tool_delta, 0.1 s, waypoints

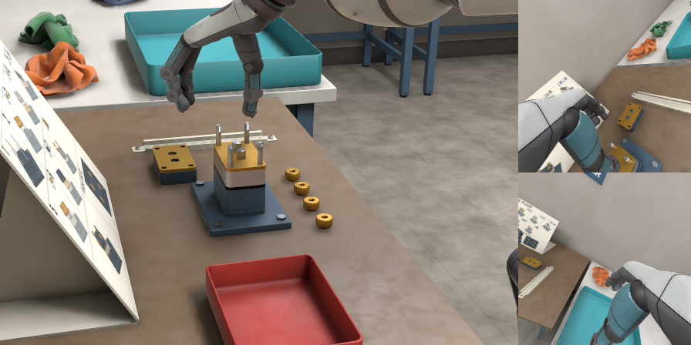R 57 141 1795, 0 100 0, -99 0 -13, 119, tips 21 -14 152, 30 130 154, 6 130 155. L -59 424 1230, -2 100 1, 96 2 -27, 79, tips 22 -8 154, 33 -108 155, 9 -108 155. Camera 585, 0 40 92, 100 -1 0

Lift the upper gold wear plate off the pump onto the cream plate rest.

R500500500500500500500 L475535503500499473501t500500500i500500500m500500500
